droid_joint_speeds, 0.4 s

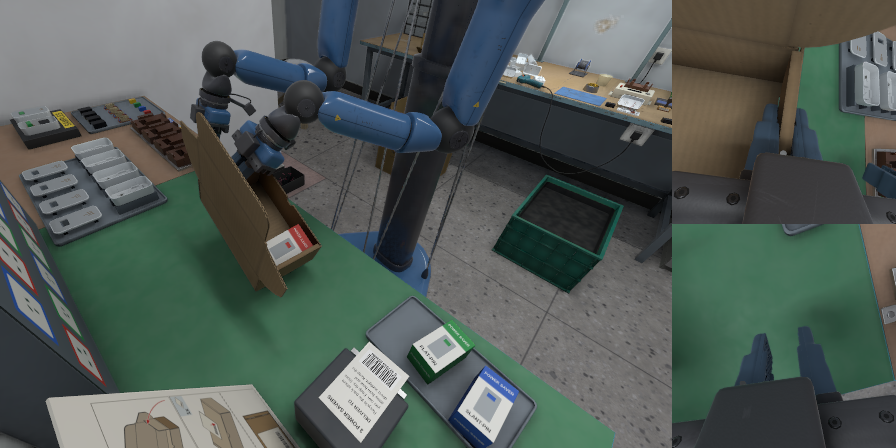R joints 1 0 110 0 -90 -1, 502 -225 121, 34 0 -94, -1 -100 0, 26. L joints -29 -1 108 -6 -61 40, 535 -15 167, 68 -28 -68, 2 -92 39, 13. Torso joints 718. Base. Camera 708 524 542, -49 -55 -67, -78 62 6

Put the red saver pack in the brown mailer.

[0.00, 0.00, 0.00, 0.00, 0.00, 0.00, 0.72, -0.45, 0.29, -0.70, -0.68, 0.02, 0.37, 0.91, 0.000, 0.000, 0.000, 0.000]
